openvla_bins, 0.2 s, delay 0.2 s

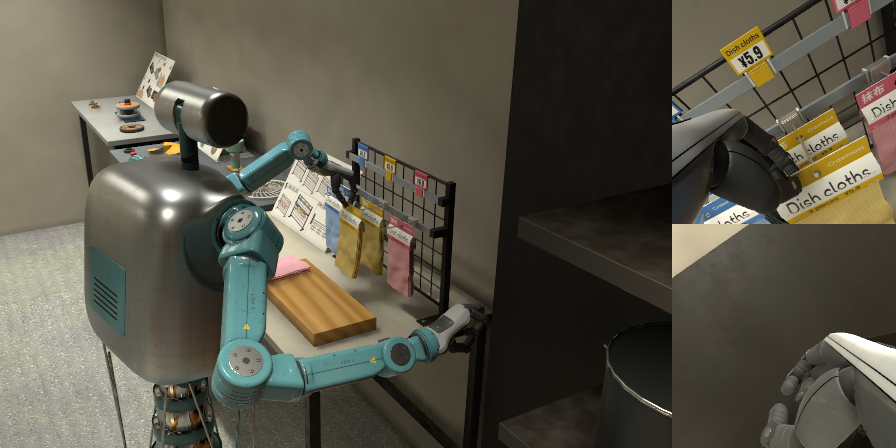R 285 220 1449, 71 38 59, 49 -87 -4, 6, tips 18 32 107, 18 62 108, 6 43 74. L 32 -60 2104, 19 95 23, -84 28 -47, 0, tips 16 -42 123, 21 -54 125, 5 -56 125. Base. Camera 1005, 0 -93 -37

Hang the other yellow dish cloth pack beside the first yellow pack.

128 128 128 128 128 128 15 128 128 128 128 128 128 128 128 128 137 127 133 135 132 127 0 128 128 128 128 128 128 128 128 128 128 128 128
